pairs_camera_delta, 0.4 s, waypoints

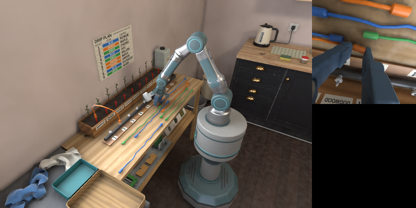R 0 -3 1643, -18 68 71, -62 49 -62, 26. Base. Camera 1001, -1 -80 -60

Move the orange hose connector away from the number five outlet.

position x=+0 y=+4 z=+2 grip=-26 | base forward=+0 left=+0 turn_left=+0.0
